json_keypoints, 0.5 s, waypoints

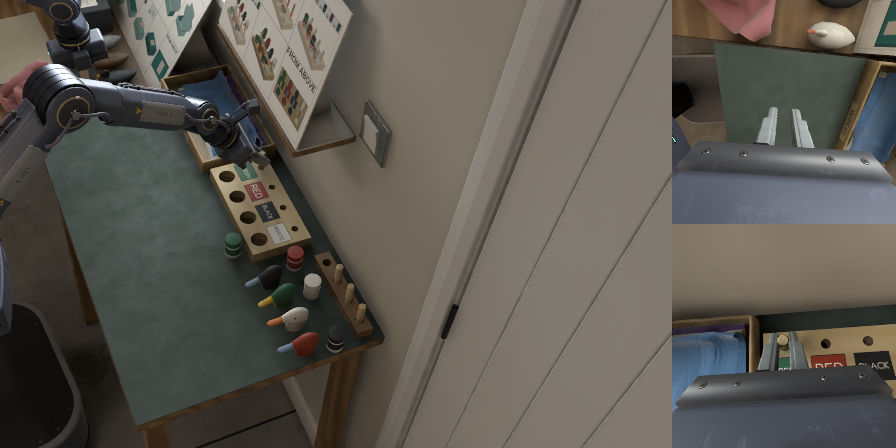R 730 -113 59, 65 -6 -76, -9 -100 0, 12. L 457 181 131, 9 -1 -100, 99 -9 9, 18. Base. Camera 93 -1202 1362, 40 50 -76, 85 -52 11
{"right": {"points": [652.4, -106.4, 150.3, 731.5, -97.3, 59.1, 728.6, -129.4, 59.0]}, "left": {"points": [446.8, 181.9, 250.2, 476.2, 179.1, 132.4, 438.7, 182.6, 129.0]}, "base": [0.0, 0.0, 0.000]}

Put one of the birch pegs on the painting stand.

{"right": {"points": [654.4, -107.1, 144.5, 733.7, -86.9, 52.7, 728.8, -140.9, 52.5]}, "left": {"points": [448.1, 181.6, 249.9, 477.4, 178.9, 132.0, 439.9, 182.5, 128.7]}, "base": [0.1, 0.1, 0.000]}
